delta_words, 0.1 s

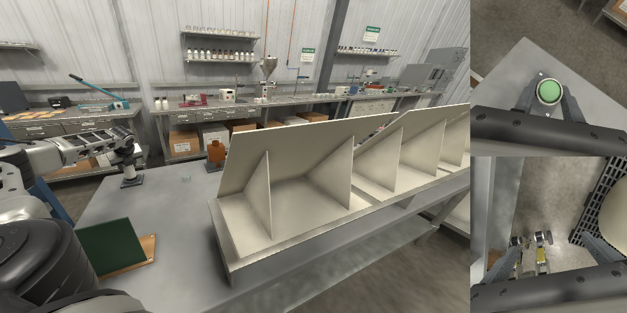R 430 140 33, 0 100 0, 79 0 -61, 110. L -475 360 593, -41 81 41, 70 0 71, 40. Base. Camera 445, 0 47 88, 100 0 0

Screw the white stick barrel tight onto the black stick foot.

R up 1 L right 0 cw 9 close 10 B500500500
